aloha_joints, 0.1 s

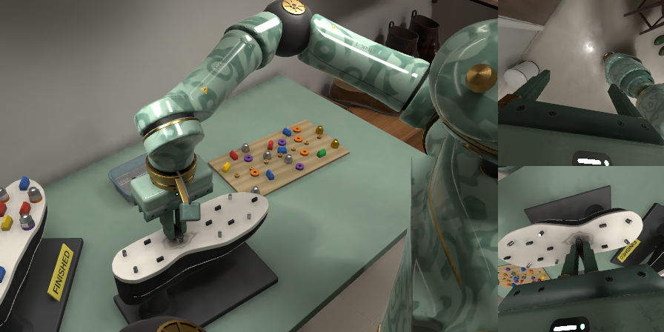R joints 118 15 -101 92 -110 102 -96, 502 -35 186, 6 -5 -100, 65 76 0, 11. L joints 126 13 70 109 23 116 14, 201 580 301, 0 0 -100, 0 -100 0, 110. Torso joints 258. Base. Camera 273 466 787, 16 -74 -66, -97 -23 2
[2.205, 0.221, 1.214, 1.905, 0.407, 2.025, 0.243, 1.00, 2.062, 0.258, -1.768, 1.609, -1.914, 1.781, -1.675, 0.10, 0.258, 0.000, 0.000, 0.000]

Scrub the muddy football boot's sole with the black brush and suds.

[2.205, 0.221, 1.214, 1.905, 0.406, 2.026, 0.243, 1.00, 2.053, 0.211, -1.771, 1.539, -1.910, 1.777, -1.695, 0.00, 0.258, 0.000, 0.000, 0.000]
